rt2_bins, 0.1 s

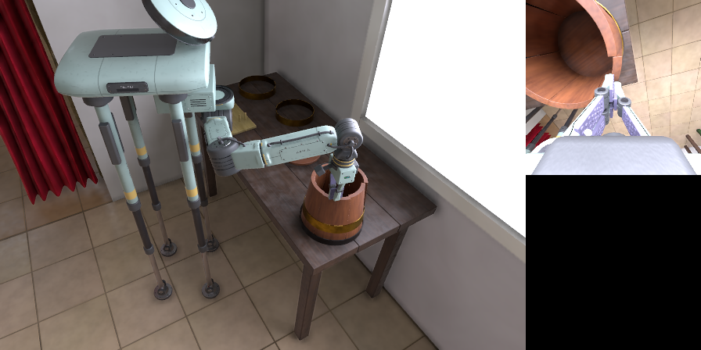R 604 -398 233, 1 0 -100, 14 -99 0, 0. Base. Camera 293 -1200 1103, 7 72 -69, 100 -8 1

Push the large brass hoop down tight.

0 128 128 126 128 129 128 255 128 128 128
